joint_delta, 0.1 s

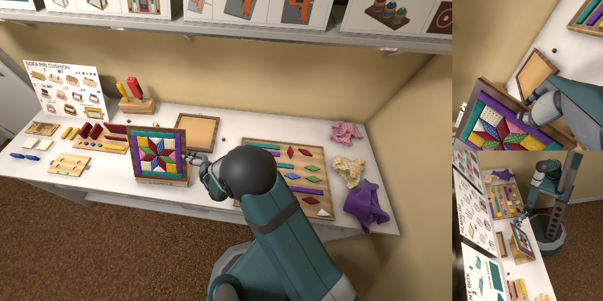R joints -81 53 115 -59 119, 137 628 149, -39 92 1, 76 33 -56, 4, tips 16 34 124, 16 59 126, 6 45 63. Torso joints 684. Base. Head 46 58. Camera -11 223 821, 37 38 -85, 72 -69 0

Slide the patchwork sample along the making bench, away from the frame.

R485504471531492496t501521492i503477491m500500500 B500500500
